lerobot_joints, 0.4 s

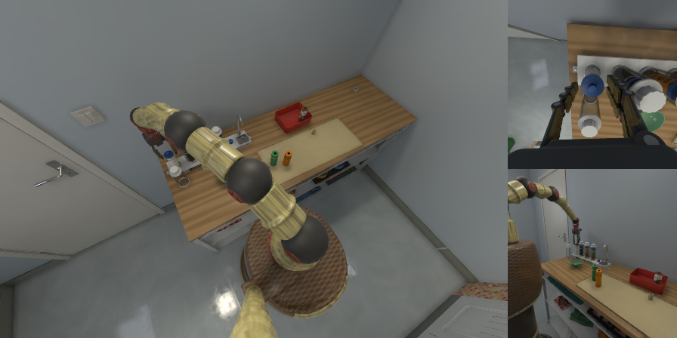R joints -23 59 16 48 0 57 -163, 766 306 178, 0 0 -100, 10 -99 0, 62. Torso joints 402. Base. Camera 40 165 1054, 41 -23 -88, -48 -88 1
{"j1.pos": -22.6, "j2.pos": 58.6, "j3.pos": 15.6, "j4.pos": 48.5, "j5.pos": -0.2, "j6.pos": 56.8, "j7.pos": -163.2, "grip.pos": 47, "t1.pos": 402.0, "forward.pos": 0.0, "left.pos": 0.0, "turn_left.pos": 0.0}

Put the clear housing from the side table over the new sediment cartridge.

{"j1.pos": -22.6, "j2.pos": 56.8, "j3.pos": 15.3, "j4.pos": 49.4, "j5.pos": -0.2, "j6.pos": 58.2, "j7.pos": -163.7, "grip.pos": 47, "t1.pos": 402.0, "forward.pos": 0.0, "left.pos": 0.0, "turn_left.pos": 0.0}
